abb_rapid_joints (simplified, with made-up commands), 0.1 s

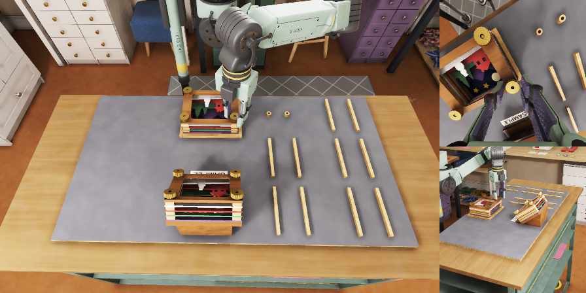R joints -60 105 63 124 62 103 152, 570 -34 956, 0 0 -100, 68 74 1, 32. Torso joints 578. Base. Camera 997 -160 1508, -52 10 -85, 22 98 -2
MoveAbsJ [-60.3,105.3,62.7,123.8,61.8,102.9,152.2], v10, fine, tool0;
g_MoveTo 31.6;
Set_torso [577.6];
Set_base [0.0,0.0,0.0];

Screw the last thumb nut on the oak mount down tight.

MoveAbsJ [-63.2,111.2,65.2,123.5,58.7,97.5,126.8], v300, fine, tool0;
Set_torso [576.6];
Set_base [-0.1,0.0,0.0];
